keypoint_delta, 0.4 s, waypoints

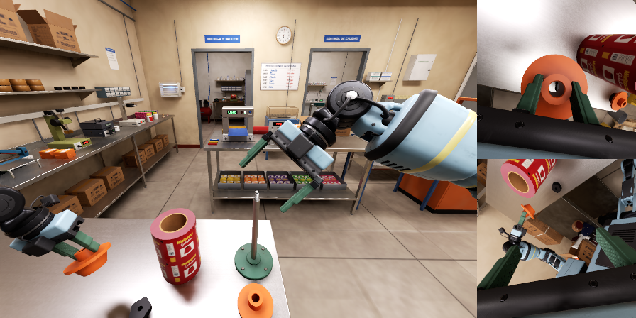R 53 185 300, -70 70 -14, 64 52 -56, 110. L -404 400 315, 33 92 23, 91 -37 17, 39. Base. Camera 594, 0 40 92, 100 0 0

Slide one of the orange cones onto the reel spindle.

R520564518490408542398424490 L508453477548460488588476467 B500500500
